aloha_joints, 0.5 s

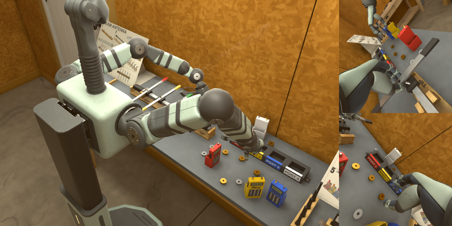R joints 170 46 -36 121 -3 2 -57, 406 -442 138, 1 0 -100, 100 2 1, 33, tips 13 17 104, 20 62 105, 5 62 105, -8 34 55. L joints 111 -18 26 61 -19 -35 -55, 501 -159 107, -2 2 -100, 5 100 2, 11, tips 12 -26 105, 20 -51 105, 5 -50 105, -8 -35 52. Torso joints 781. Base. Camera -376 -762 1031, 55 53 -65, 68 -73 -2
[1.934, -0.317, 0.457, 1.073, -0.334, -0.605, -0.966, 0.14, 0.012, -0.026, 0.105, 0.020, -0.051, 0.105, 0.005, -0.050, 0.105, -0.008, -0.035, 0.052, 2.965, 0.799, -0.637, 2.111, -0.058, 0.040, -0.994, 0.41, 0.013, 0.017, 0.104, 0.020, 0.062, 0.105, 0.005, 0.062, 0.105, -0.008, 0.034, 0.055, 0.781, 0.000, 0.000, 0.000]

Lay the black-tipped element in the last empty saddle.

[1.872, -0.325, 0.452, 1.002, -0.341, -0.665, -0.973, 0.00, 0.013, -0.034, 0.103, 0.020, -0.048, 0.104, 0.005, -0.045, 0.104, -0.008, -0.035, 0.051, 2.966, 0.799, -0.637, 2.112, -0.058, 0.040, -0.995, 0.41, 0.013, 0.017, 0.104, 0.020, 0.063, 0.105, 0.005, 0.063, 0.105, -0.008, 0.034, 0.056, 0.781, 0.000, 0.000, 0.000]
